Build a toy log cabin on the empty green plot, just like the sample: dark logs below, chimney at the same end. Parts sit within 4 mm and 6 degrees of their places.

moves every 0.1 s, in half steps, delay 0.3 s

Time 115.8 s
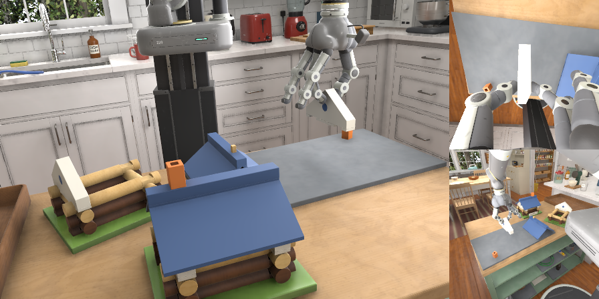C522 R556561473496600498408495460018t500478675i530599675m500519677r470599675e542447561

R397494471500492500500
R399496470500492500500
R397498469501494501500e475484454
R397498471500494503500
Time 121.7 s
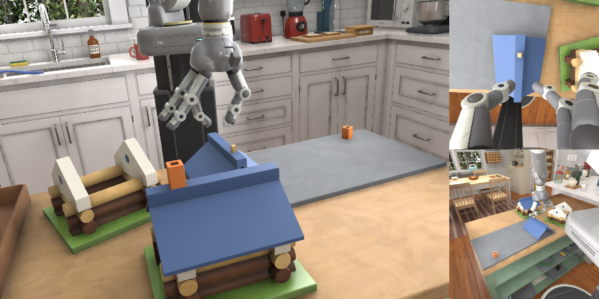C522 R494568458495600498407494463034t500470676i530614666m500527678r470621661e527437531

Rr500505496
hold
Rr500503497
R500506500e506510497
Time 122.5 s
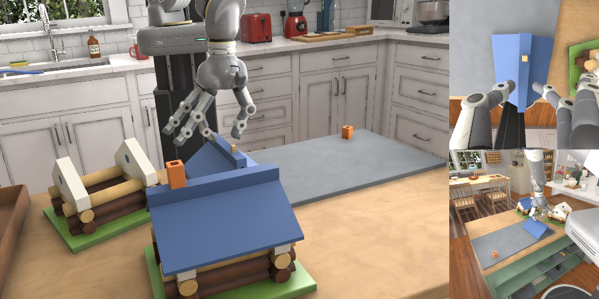C522 R495576459495600498407495464034t500470676i530614666m500527678r470625657e529442528

R499518501
R500512500
R500504500
hold
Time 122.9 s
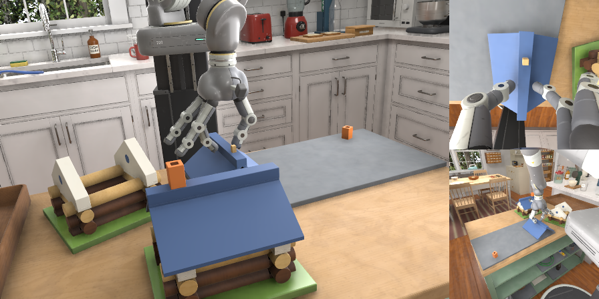C522 R495582459495600498407495464034t500470676i530614666m500527678r470625657e530446525

hold
hold
Rt500504500i500511491m500495500
hold
Rt500504500i500509492m500495500
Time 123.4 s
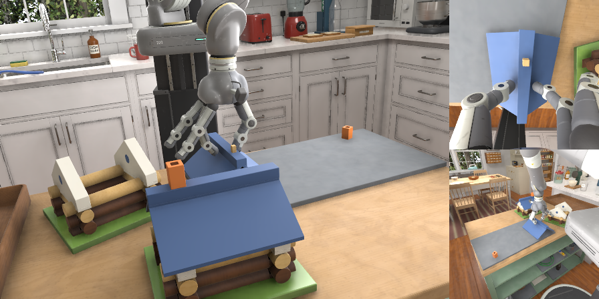C522 R495583459495600498407495464034t500470676i530614666m500527678r470625657e530447525

Rt500504500m500495500
Rt500504500m500495500
Rt500504500m500495500
Rt500501500m500498499
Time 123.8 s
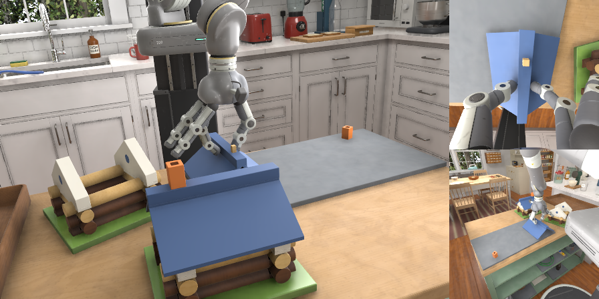C522 R495583459495600498407495464025t500474676i530623659m500522678r470625657e530447525

Rt500509496i500502498m500484493r500496503
Rt500519492i500499501m500469485r500493506
Rt500526488i500495504m500460478r500493506
R500496500i500493505m500462479r500492506
R500480500t500526488i500492506m500462479r500492506
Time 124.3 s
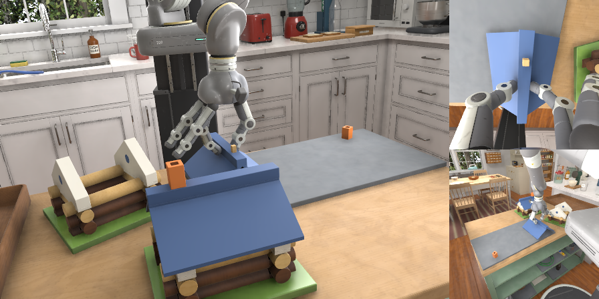C522 R495583459495600498407495464019t500477675i530620661m500519678r470623658e530447525

R500458500i500492506r500492506
R496432499500502500500t500525489i500492505r500492505
R490410496500506500500i500495503r500492505e487456535
R479400490500514500500i500498501r500492505
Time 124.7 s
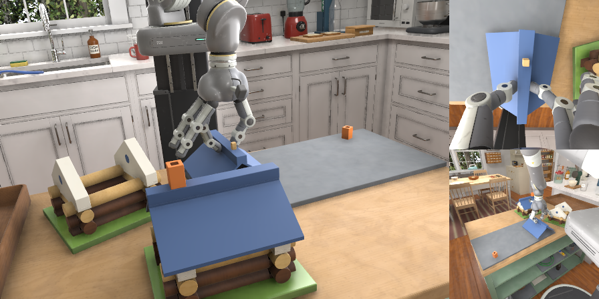C522 R495581459495600498407495464017t500477675i530612667m500518677r470614666e530446526

R466402485503520500500i500496502r500492505
R449414477503528500500r500492504
R437430469500534500500
R433450468500538500500i500496502r500496502
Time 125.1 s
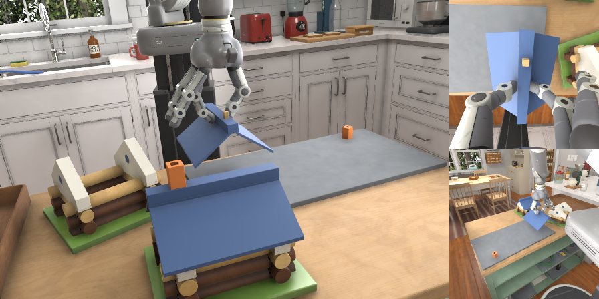C522 R492561457495600498404495471017t500477675i530606671m500518677r470604672e527436533

R431466469501538501500i500496502r500496501
R431478466501538501500
R433486468500538500500i500497501r500498501e488524450
R431492469500536500500
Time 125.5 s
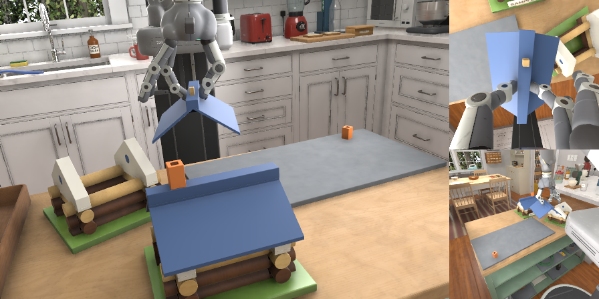C522 R478547451495600500400495497017t500477675i530601674m500518677r470597675e521432530

R434496469500536500500i500497501
R433500468499536501500
R431502469499536501500
R433504471500538500500
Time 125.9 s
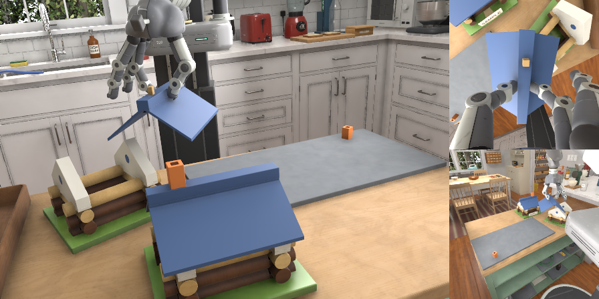C522 R463545444495600502404495526017t500477675i530597675m500518677r470595676e518436519

R434506469500538500500
R433512468499536501500
R434518469499536501500
R438530471497534500500e468550447
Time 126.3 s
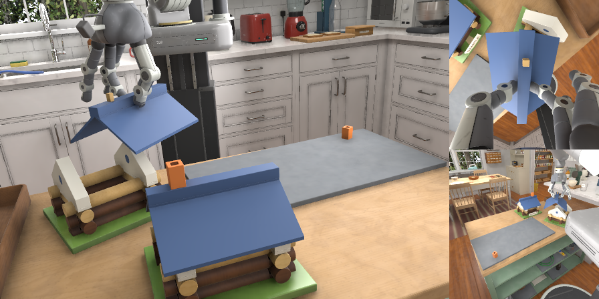C522 R446546436496600504417494556017t500477675i530596676m500518677r470595676e511445504

R445542475497530500500
R466544485499518501500
R487536496500508500500
R500520500
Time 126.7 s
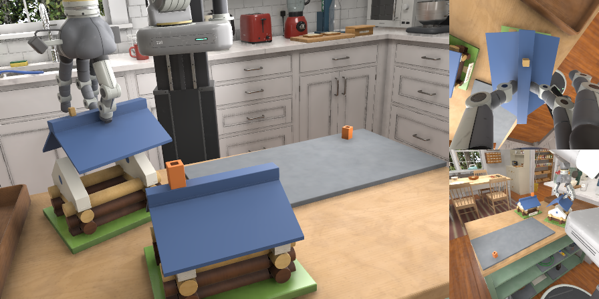C522 R434551430497600504433495574017t500477675i530596676m500518677r470595676e505452495

hold
hold
hold
hold
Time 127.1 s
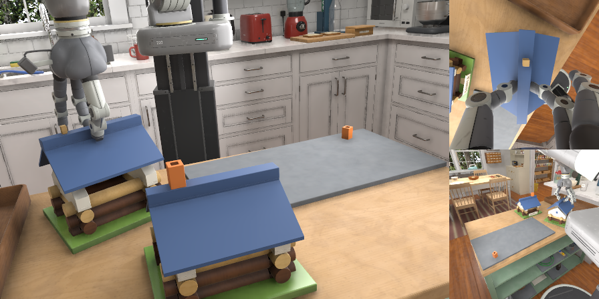C522 R431558429497600505437495578017t500477675i530596676m500518677r470595676e502459490

R499500501
R499504501
R500506503
R501508501
R500510500
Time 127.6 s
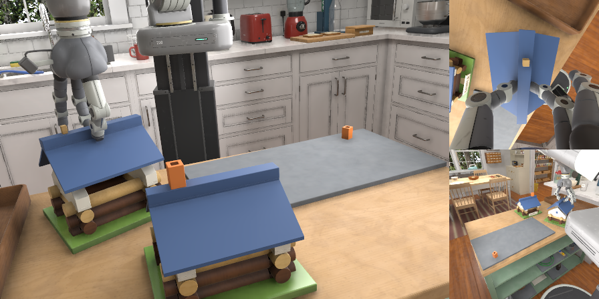C522 R431558429497600504437495578017t500477675i530596676m500518677r470595676e502459490

R500512500
R500514500
R500516500
R500516500
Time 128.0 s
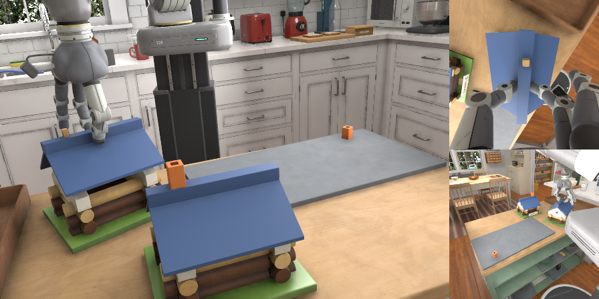C522 R431560429497600504437495578017t500477675i530596676m500518677r470595676e502460489

R500514500
R500508500
hold
hold
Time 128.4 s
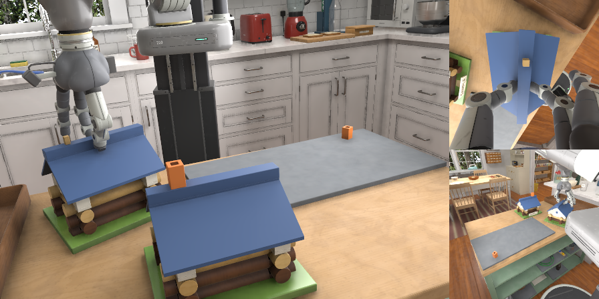C522 R431564429497600504437495578017t500477675i530596676m500518677r470595676e502462488

Rt500513495m500479491
Rt500501500m500499500
Rt500498500m500501500
Rt500497500m500502500
Rt500497500m500503500
Rt500495500i500508496m500507500r500509496
Rt500495500i500517491m500507500r500517491
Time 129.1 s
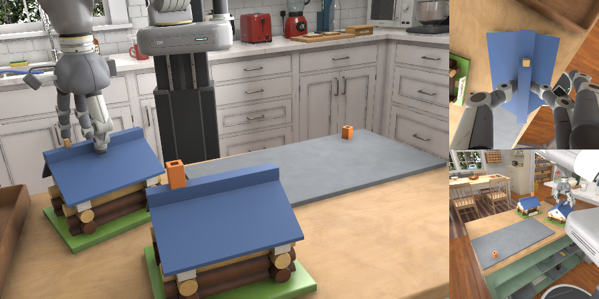C522 R431565429497600504437495578021t500476675i530596676m500520678r470595676e502462488

Rt500497500i500517490m500505500r500519489
Ri500516489r500515490
Ri500513490r500512491
R500490500i500511492r500511491
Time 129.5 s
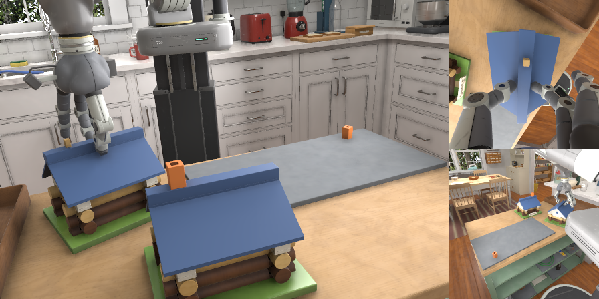C522 R431565429497600504437495578031t500472675i530603672m500526678r470602673e502462488

R500474500
R515460510500496500500i500503497
R543454525501486501500
R570460538501478501500i500503497r500501499
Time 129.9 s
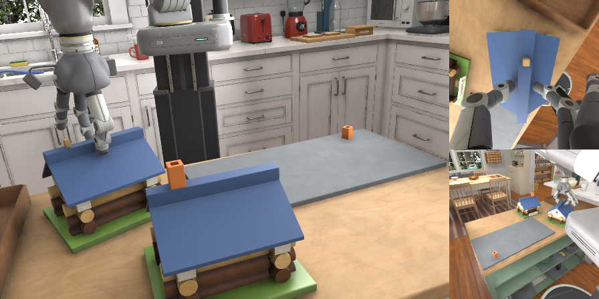C522 R431564429497600504437495578034t500470675i530622660m500528678r470620661e502462488

R586476545500474500500t500500501e561462566
R592490550500470500500e564470572
R597498551503470500500e560472573
R597502551503470500500e552476574
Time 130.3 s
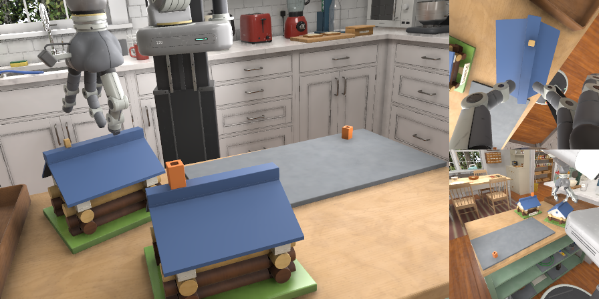C522 R440555434496600504430494571034t500470675i530621660m500528678r470624657e509453497

R595506550501470499500
R594508551501470499500
R594508551500472500500
R597508551500472500500
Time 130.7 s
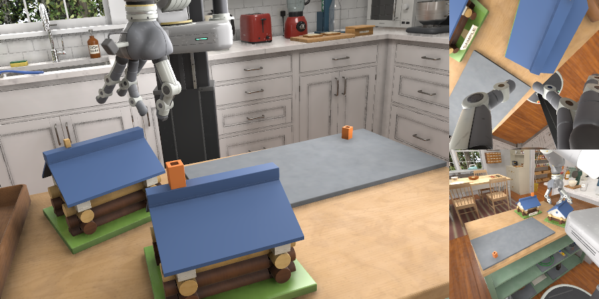C522 R461554445495600503416494553034t500470676i530623659m500528678r470624657e522447513

R597508551501470499500
R594508551501470499500e527492577
R594508551501470499500e526496575
R597508551500470500500e519494574
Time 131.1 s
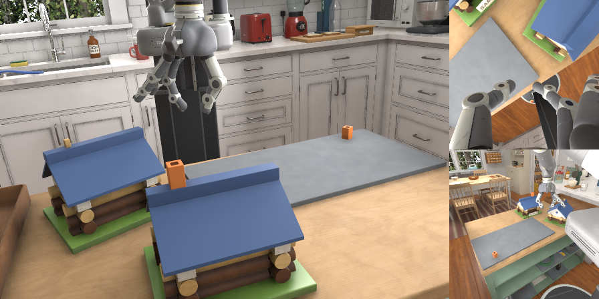C522 R482556456494600501406494533034t500470676i530623659m500528678r470624657e531443532

R597508551500472500500
R594510551501472499500
R594510551501470499500
R594510548501470499500
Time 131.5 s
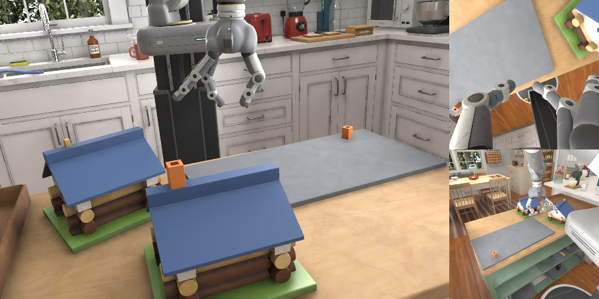C522 R504558468494600500401494510034t500470676i530623659m500528678r470624657e536441549

R595512550500470500500
R594514551500470500500e509512555
R594516551501472499500e508514551
R594518551501472499500
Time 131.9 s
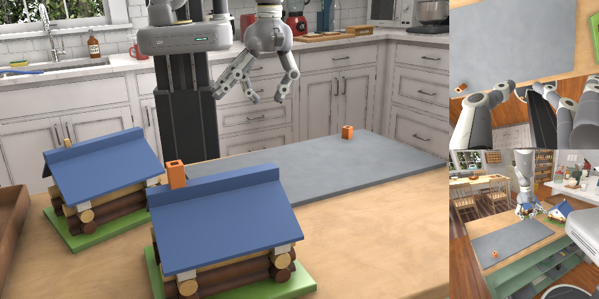C522 R525560479494600499401494487034t500470676i530623659m500528678r470624657e538440564

R592520550501470499500
R594522548500470497500
R592528550500472497500
R588534548500472500500e514532529
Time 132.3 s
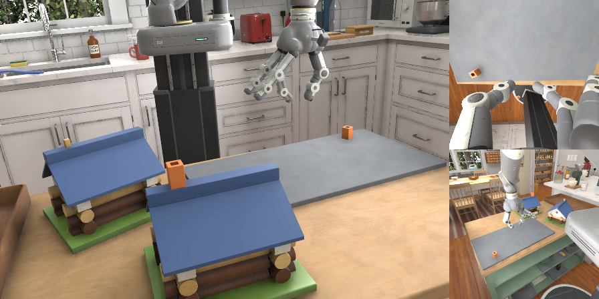C522 R546564491494600498406494465034t500470676i530623659m500528678r470624657e540443575

R587540547500472500500e514528514
R579552541500476497500e511520497
R562562532500482497500e516532493
R539562520501488499500
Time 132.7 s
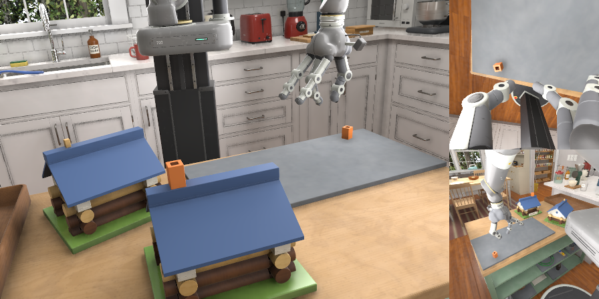C522 R567570501495600497417494445034t500470676i530623659m500528678r470624657e542448582

R518550510500494497500
R504532501
R497514500
R499502499500500500500
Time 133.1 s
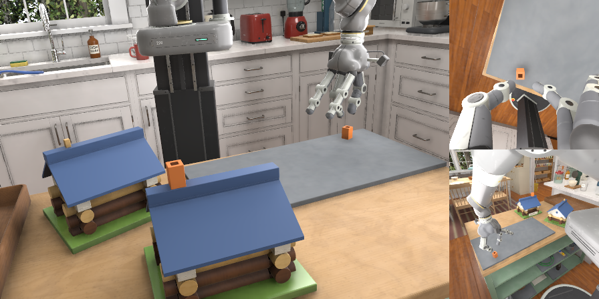C522 R581584509495600497426494433034t500470676i530623659m500528678r470624657e546457581

hold
hold
R500512500
R500526500
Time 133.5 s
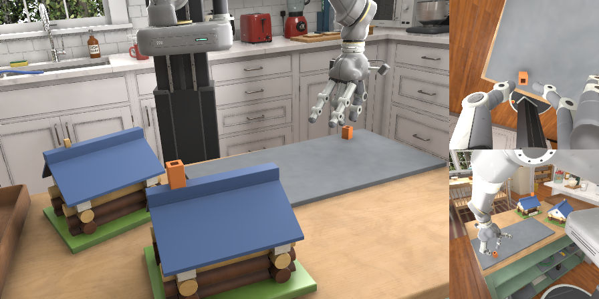C522 R582587509496600497426495433034t500470676i530623659m500528678r470624657e547458581

R500532500
R500530500
R499522499
R499514499
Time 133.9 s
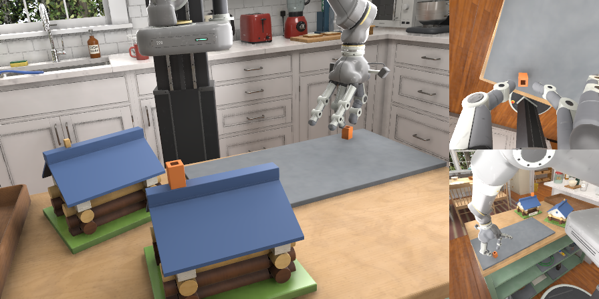C522 R582590509496600497426495433034t500470676i530623659m500528678r470624657e547460580

R499508501
hold
hold
hold
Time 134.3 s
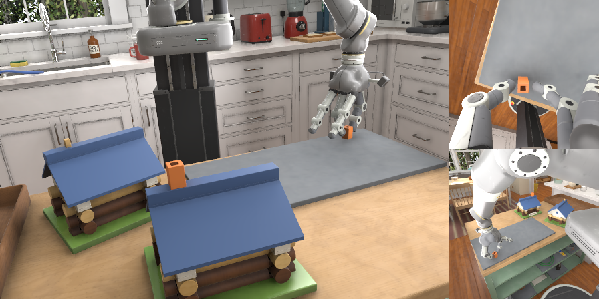C522 R582595509496600497426495433034t500470676i530623659m500528678r470624657e549463579

Rt500505500i500502498m500496500
Rt500506500m500495500
Rt500506500
Rt500506500m500495500
Rt500506500m500495500
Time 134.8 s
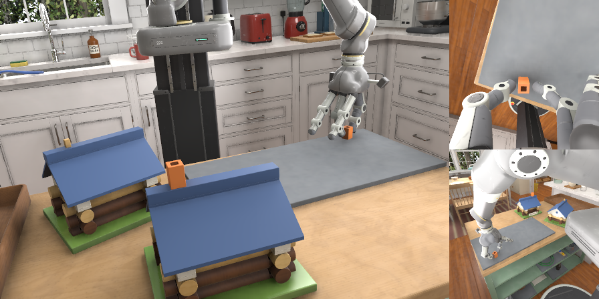C522 R581595509496600497426495433031t500472676i530622659m500526678r470624657e549464579

Rt500506500m500495500
Rt500501500m500499500
Rt500505498i500502498m500492497r500498502
Rt500510495i500498502m500484493r500493506
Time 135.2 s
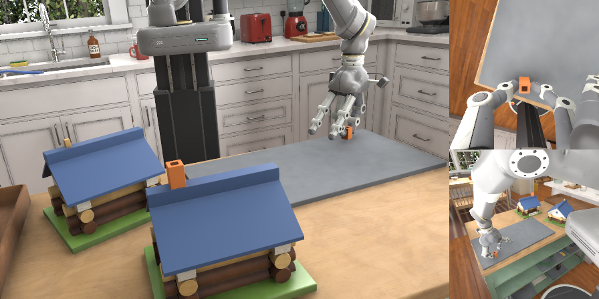C522 R581595509496600497426495433020t500478676i530622660m500521678r470624657e549464579

Rt500514494i500494505m500479491
R500496500i500492506r500492506
R500480500i500491506r500492506
R497460497i500493505r500492506
R482438490i500492505r500492505e484458507
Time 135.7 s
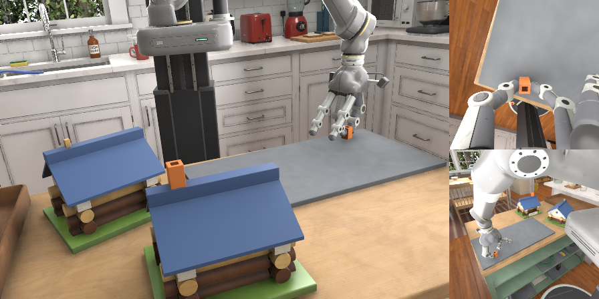C522 R581595509496600497426495433016t500480676i530619662m500520677r470619661e549464579

R465424481i500492505r500492505e477444505
R443428469r500492505e473438492
R424438459i500494503r500492505e472442480
R415450452i500495502r500492504
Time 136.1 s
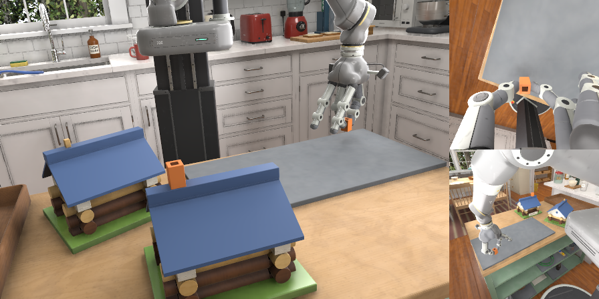C522 R580587508496600497426495433016t500480676i530609669m500520677r470610668e547458580

R412458452
R409464449500502500500i500495502
R409466449i500495502r500496502
R408470447
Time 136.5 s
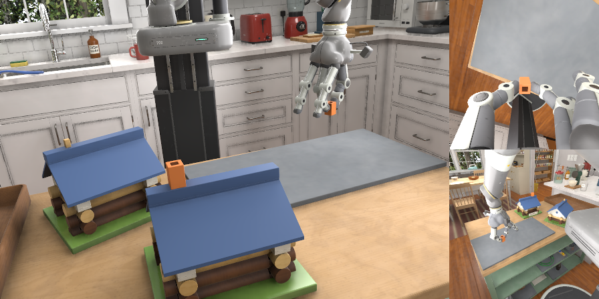C522 R565573500497600497426495433016t500480676i530601674m500520677r470601674e540444576

R408472447500502503500e479474459
R406476449e482478459
R406478449e477478453
R405478447e473478449
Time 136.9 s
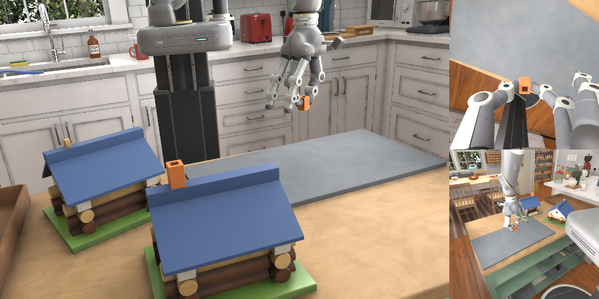C522 R544566489497600497426496433016t500480676i530595676m500520677r470596676e534434567

R405478447500502500500e473480446
R406480449
R405482447
R405482447
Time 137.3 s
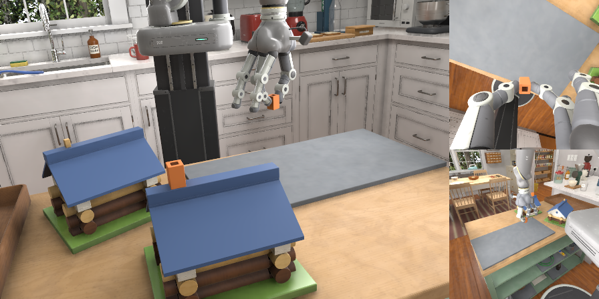C522 R523560477496600497425495434016t500480676i530595676m500520677r470594677e528429556

R405482447499502501500
R405484447
R406484446e471504442
R405484447501502501500
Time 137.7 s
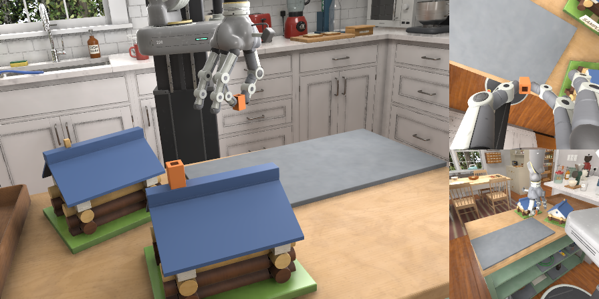C522 R500556464497600497425495434016t500480676i530595676m500520677r470594677e519424539

R406484449
R405484447499502501500
R405486447
R405486447
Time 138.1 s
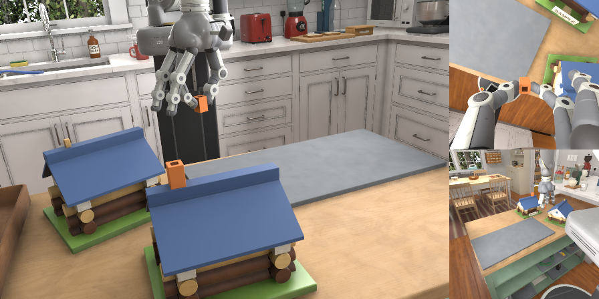C522 R481553454496600497424495435016t500480676i530595676m500520677r470594677e513425529

R405486447
R405488447499502501500e456520443
R405488447e456524443
R406490449e449526444
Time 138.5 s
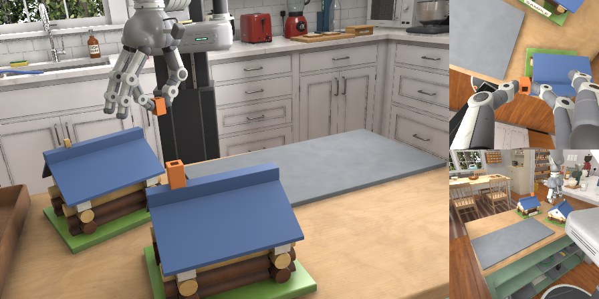C522 R460549442496600497423495436016t500480676i530595676m500520677r470594677e503426516

R405492447499502499500e443528444
R410496450
R420502455
R447514471
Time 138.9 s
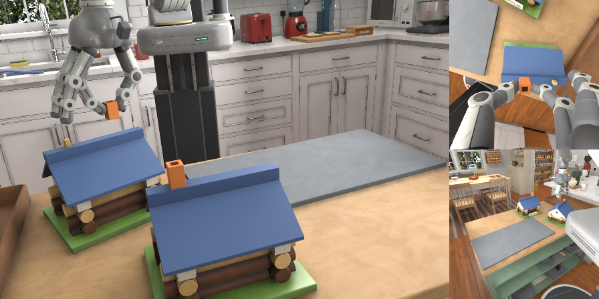C522 R439547430496600497423495436016t500480676i530595676m500520677r470594677e492431503

R473522487499500501500
R492516497
hold
R500500500
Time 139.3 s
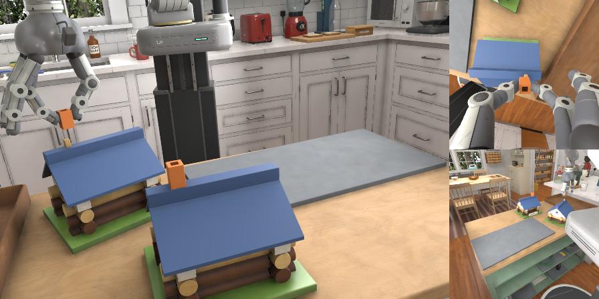C522 R422548421497600497422496437016t500480675i530595676m500520677r470594677e481438492

hold
hold
R503502503499502501500
R503504503499504501500
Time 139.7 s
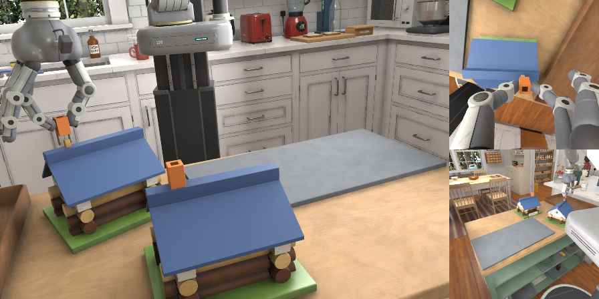C522 R420550420496600497422495437016t500480675i530595676m500520677r470594677e480439491

R503506503
R501510501
R500512500
R500512500
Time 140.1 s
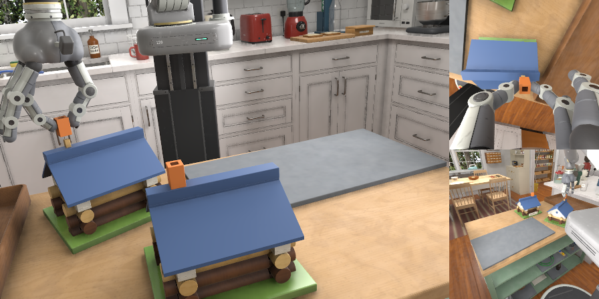C522 R421551420495600496421494439016t500480675i530595676m500520677r470594677e481439492

R500514500
R500516500
R500516500
R500514500
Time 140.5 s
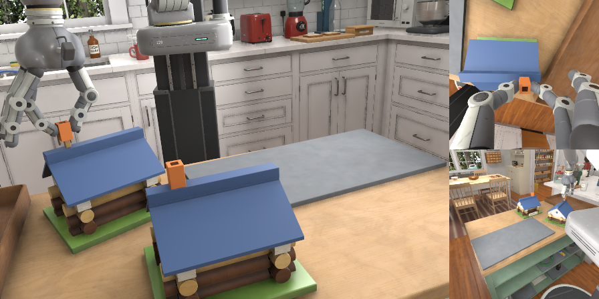C522 R421553420495600496421494439016t500480675i530595676m500520677r470594677e481440491

R500508500
hold
hold
Rt500509497m500484495
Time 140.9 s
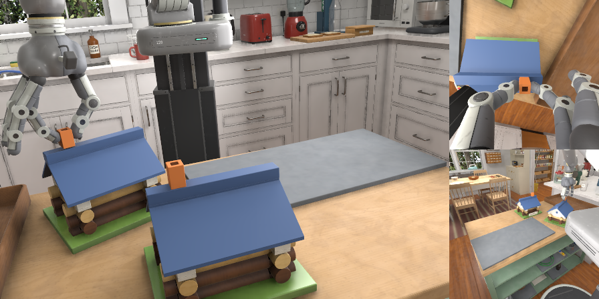C522 R421557420495600496421494439016t500480675i530595676m500520677r470594677e481442490

Rt500503499m500495498
Rt500499500m500501500
Rt500498500m500502500
Rt500497500m500503500
Rt500496500m500504500
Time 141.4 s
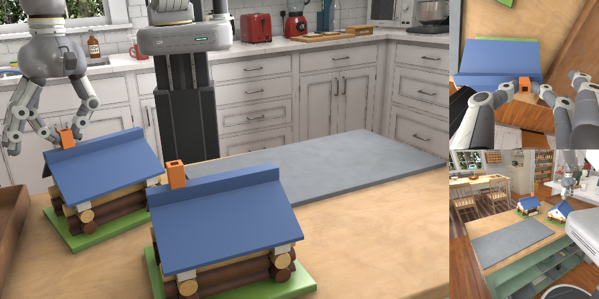C522 R421557420495600496421494439017t500480676i530595676m500520678r470594677e481442490

Rt500486500i500514493m500512500r500515492
Rt500479500i500517491m500519500r500520488
Rt500478500i500517490m500519500r500521487
Ri500516489r500516489
